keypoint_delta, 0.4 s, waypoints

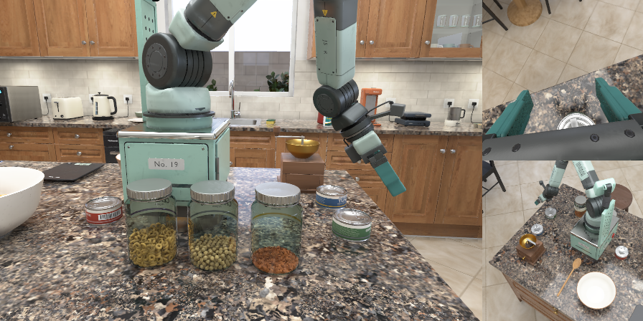R 331 208 660, 57 81 -15, -25 0 -97, 94. Camera 1250, 0 24 97, 100 -1 0

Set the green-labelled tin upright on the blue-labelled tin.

R405580543558448429502449452
